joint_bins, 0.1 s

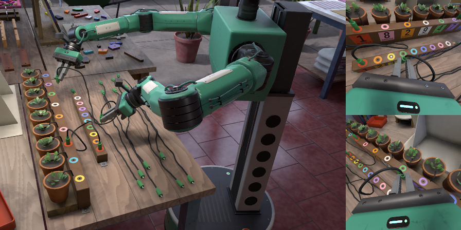R joints 79 29 -80 72 -76 46 -33, 783 -46 130, 32 69 -65, 91 -42 0, 12. L joints 96 49 -117 130 -156 68 98, 576 185 87, 76 -6 -64, -8 -100 0, 13. Torso joints 592. Camera 465 1272 803, -11 -84 -54, -99 8 8

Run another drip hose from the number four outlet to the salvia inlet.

128 128 128 128 128 128 128 1 128 128 128 128 128 128 128 1 128
